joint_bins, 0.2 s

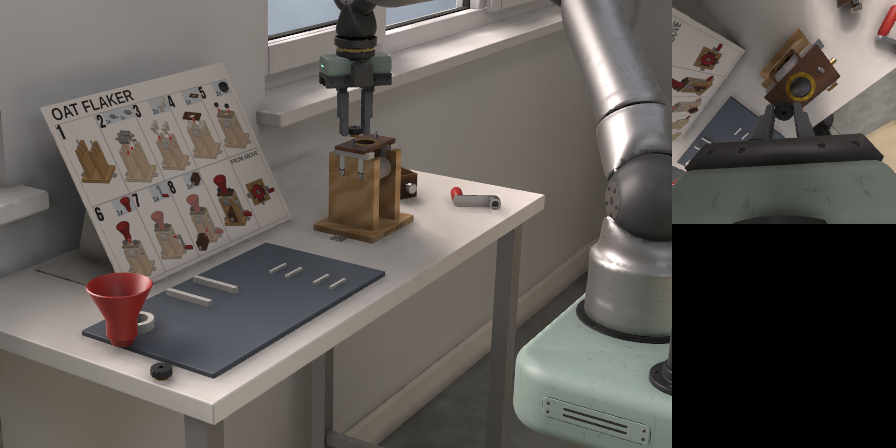R joints 51 47 57 77 -39 77 -134, 605 -193 184, 0 0 -100, -64 -77 0, 26. Torso joints 514. Camera -352 1343 647, 51 -79 -33, -84 -55 1

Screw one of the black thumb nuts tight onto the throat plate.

128 128 128 128 128 128 128 53 128
